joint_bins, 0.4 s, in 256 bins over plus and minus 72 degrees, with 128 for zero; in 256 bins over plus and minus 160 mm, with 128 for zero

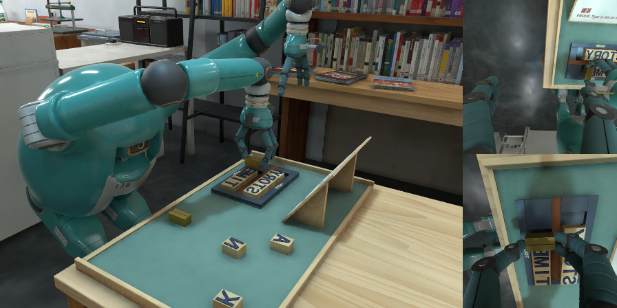R joints 150 20 -88 77 114 -85 86, 449 156 807, 0 -1 -100, 100 0 0, 42, tips 0 -30 145, 12 30 146, -12 30 146. L joints 160 94 -88 98 -63 115 -48, 464 340 974, 0 0 -100, 0 -100 0, 126, tips 0 75 145, 12 -74 147, -12 -74 147. Torso joints 229. Base. Camera 953 -725 1242, -51 77 -39, 83 56 1

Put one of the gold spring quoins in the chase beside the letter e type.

127 128 128 127 128 128 127 56 128 128 128 128 128 128 128 128 128 128 128 128 128 128 128 128 255 128 128 128 128 128 128 128 128 128 128 128 128 128
